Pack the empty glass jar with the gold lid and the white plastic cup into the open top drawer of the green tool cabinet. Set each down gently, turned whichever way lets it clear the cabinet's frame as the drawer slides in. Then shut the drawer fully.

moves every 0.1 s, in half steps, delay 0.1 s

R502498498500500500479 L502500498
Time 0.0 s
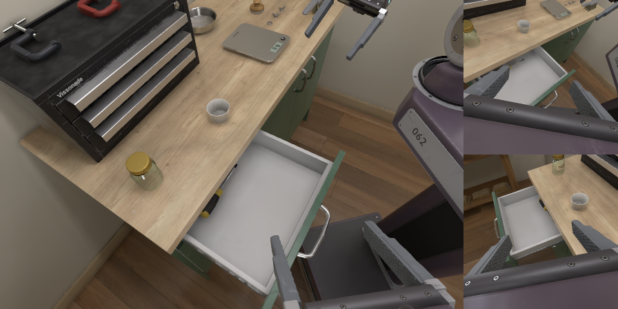C558 R553601388441561447430494571110e596508386 L524586270492562578599497513110e578506233

R488502495500502500500
R465506493500504500500
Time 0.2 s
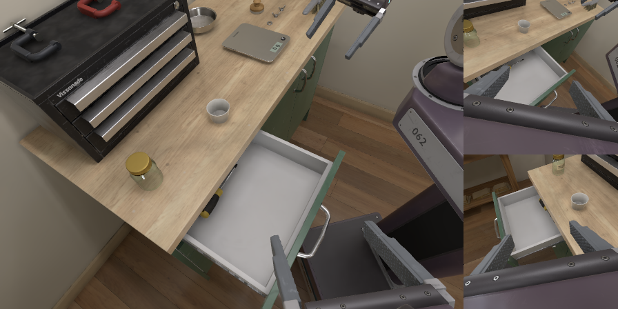C558 R552601388441561447430494571089e596508386 L524586270492562578599497513110e578506233

R441510489500514500500 L500498498
R423514488498526500500
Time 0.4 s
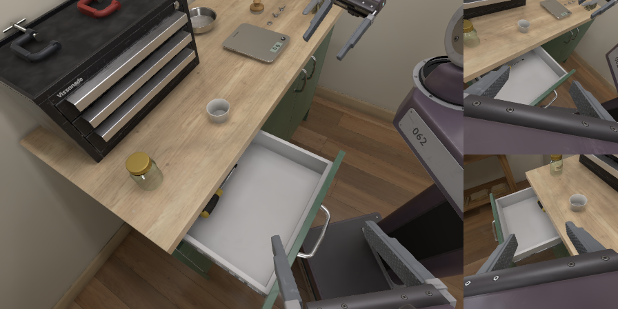C558 R547602387440561448431494573089e594508386 L524586270492562578599497513110e578505233

R415514487498534498500
R415514489498536498500
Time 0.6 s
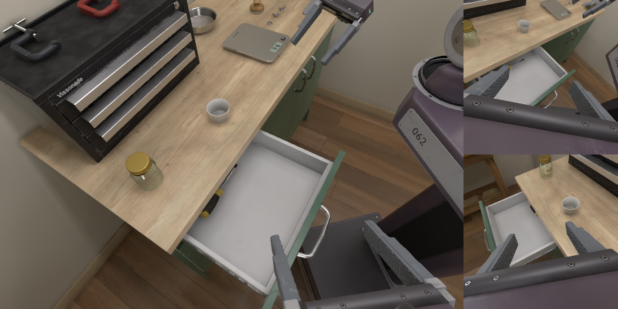C558 R538604386435561454439495579089e591508385 L524586270492562578599497513110e578505233

R417514489498538498500
R417516491498540500500
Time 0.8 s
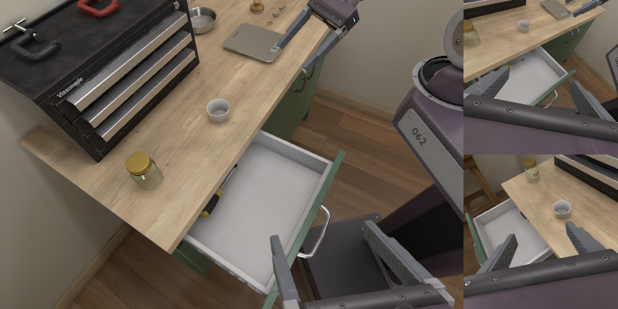C558 R529606385430561463450496587089e586507383 L524586270492562578599497513110e578505233

R419514491498540500500
R421514491498538498500
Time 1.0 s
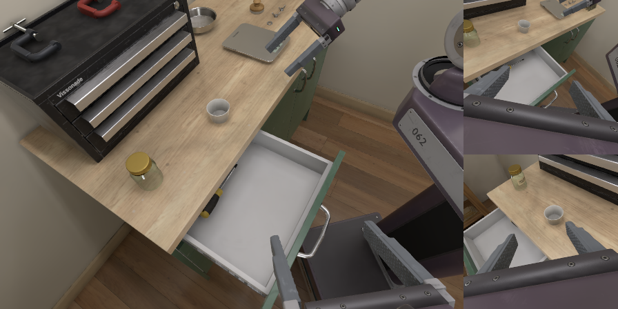C558 R520608384426561472463498593089e582507381 L524586270492562578599497513110e578505233

R425514490498534498500
R431514492498530500500
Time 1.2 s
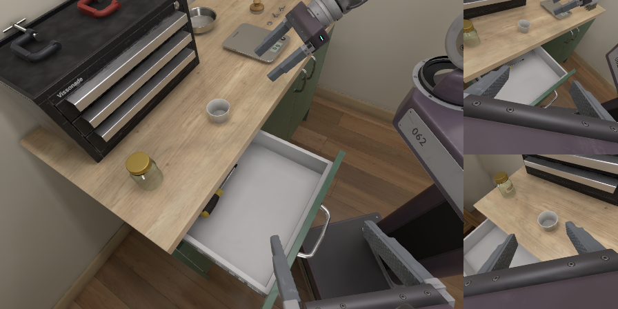C558 R511609383424562482476499597089e576507379 L524586270492562578599497513110e578505233

R441512493498522500500
R453508492500512500500
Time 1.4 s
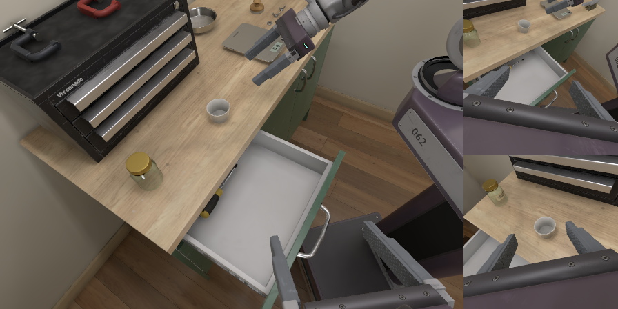C558 R504611382422562488485500599089e570508376 L524586270492562578599497513110e578505233

R471502494
R490500497
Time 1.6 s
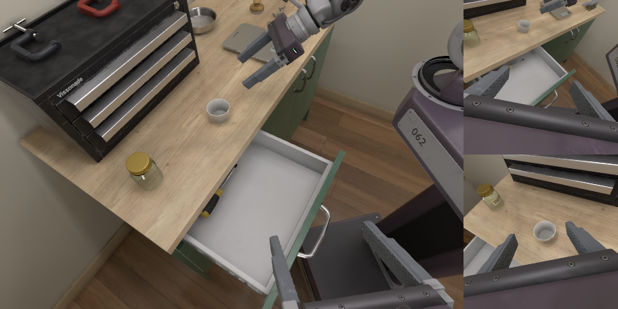C558 R499612381422562491488500599089e566509374 L524586270492562578599497513110e578505233

hold
hold
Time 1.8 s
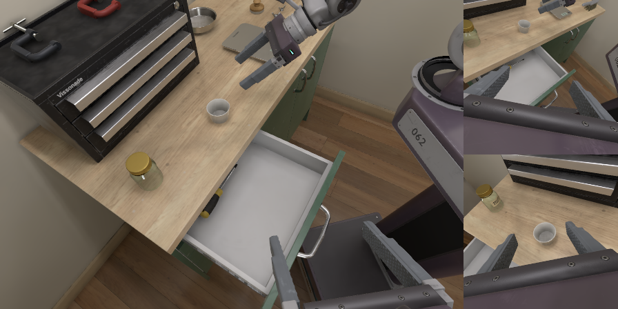C558 R498612381422562491489500599089e565509374 L524586270492562578599497513110e578505233

hold
hold
hold
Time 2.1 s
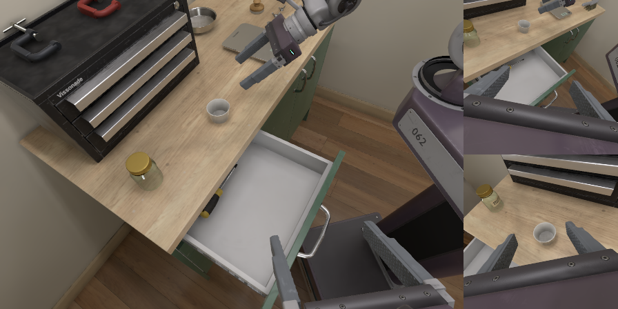C558 R499612381422562491489500599089e565509374 L524586270492562578599497513110e578505233

R504496498
hold
R504496500
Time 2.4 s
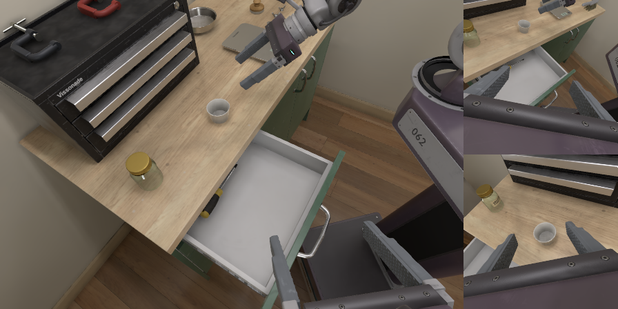C558 R499612381422562491489500599089e565509374 L524586270492562578599497513110e578505233

hold
hold
R502500498 L502500498
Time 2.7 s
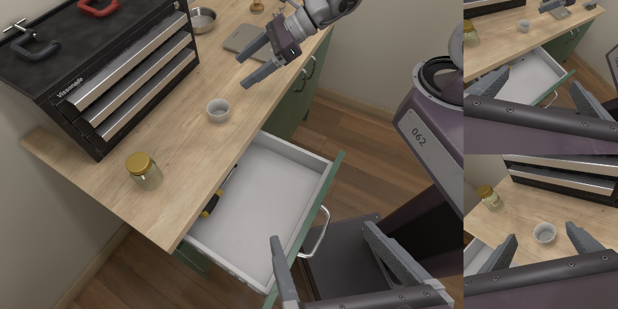C558 R499612381422562491489500599089e565509374 L524586270492562578599497513110e578505233

R502508498e500512500 L502510498e500512500
R502524498e500528500 L502526498e500528500
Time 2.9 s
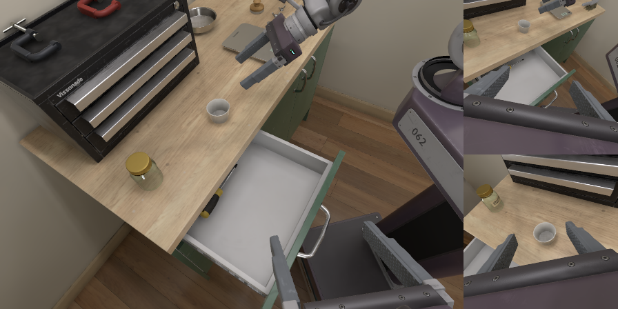C558 R499612381422562491489500599089e565509374 L524586270492562578599497513110e578506233

R502540498e498542502 L504540500e500540500
R502548500e494548504 L502550500e496546498
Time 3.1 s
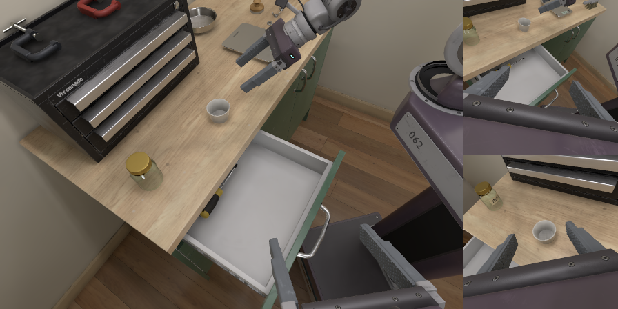C558 R499616381422562491489500599089e565512374 L524590270492562578599497513110e578508233

R502546500e496548504 L502548500e496546498
R502542500e498544502 L502544498e498544500
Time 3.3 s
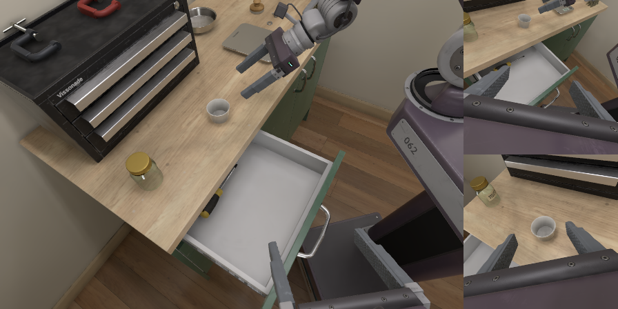C558 R499622381422562491489500599089e565517374 L524596270492562578599497513110e577513233

R504538498e500540498 L504538498e502540500
R504526498e507532493 L504526498e506536501
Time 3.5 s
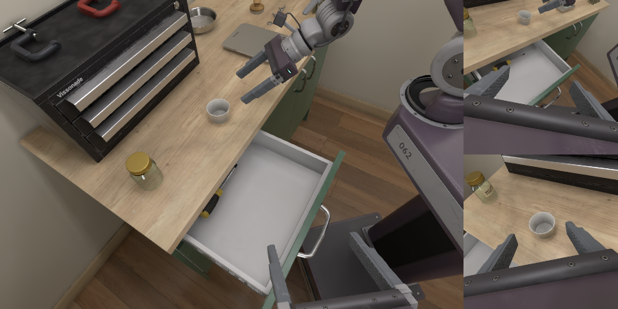C558 R499626381422562491489500599089e564522375 L524601270492562578599497513110e577518233

Re507516493 Le506520501
R502500500
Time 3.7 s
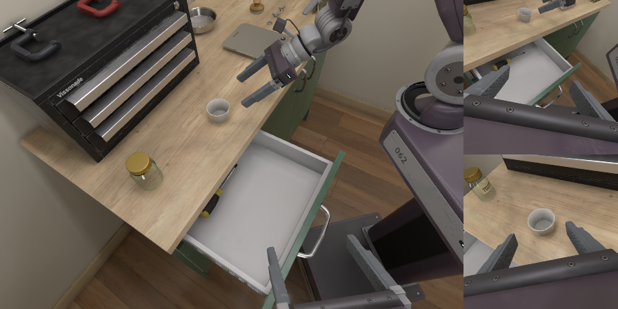C558 R499629381422562491489500599089e565525374 L524603270492562578599497513110e577522233

hold
hold
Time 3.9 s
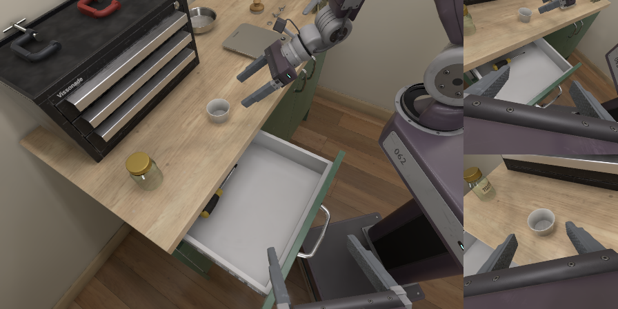C558 R499629381422562491489500599089e566526373 L524603270492562578599497513110e578522233

hold
R484512497 L502500500
